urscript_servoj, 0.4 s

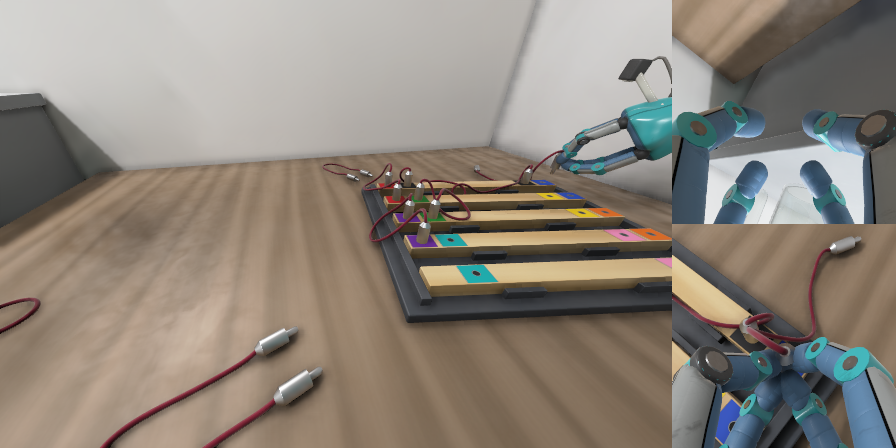R joints 24 62 -9 86 91 -61 99, 559 -428 72, 56 49 -67, 7 -84 -54, 0, tips 0 -11 121, 14 0 123, 0 3 118, -5 0 119. L joints 124 102 -120 123 -107 65 -118, 464 459 212, 52 23 -82, -81 -16 -56, 34, tips 0 24 123, 24 0 123, 0 -24 123, -24 0 123. Torso joints 366. Base. Head -3 32. Camera 168 -5 199, 85 -4 -52, -5 -100 0
servoj([0.4240, 1.0780, -0.1505, 1.5029, 1.5861, -1.0624, 1.7317]) # right
rq_move(254) # right
set_thumb([0.000, -0.011, 0.121]) # right
set_index([0.014, 0.000, 0.123]) # right
set_middle([0.000, 0.003, 0.118]) # right
set_ring([-0.005, 0.000, 0.119]) # right
servoj([2.1631, 1.7725, -2.0911, 2.1551, -1.8726, 1.1266, -2.0515]) # left
rq_move(186) # left
set_thumb([0.000, 0.024, 0.123]) # left
set_index([0.024, 0.000, 0.123]) # left
set_middle([0.000, -0.024, 0.123]) # left
set_ring([-0.024, 0.000, 0.123]) # left
set_torso([0.366])
set_base([0.000, 0.000, 0.0000])
set_head([-0.0523, 0.5501])

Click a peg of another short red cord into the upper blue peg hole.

servoj([0.4288, 1.0412, -0.1756, 1.4742, 1.5554, -1.0329, 1.7057]) # right
rq_move(255) # right
set_thumb([0.000, 0.022, 0.090]) # right
set_index([-0.031, 0.000, 0.070]) # right
set_middle([0.000, -0.032, 0.075]) # right
set_ring([0.030, 0.000, 0.076]) # right
rq_move(185) # left
set_index([0.024, 0.000, 0.124]) # left
set_middle([0.000, -0.023, 0.123]) # left
set_ring([-0.024, 0.000, 0.124]) # left
set_base([0.000, 0.000, 0.0004])
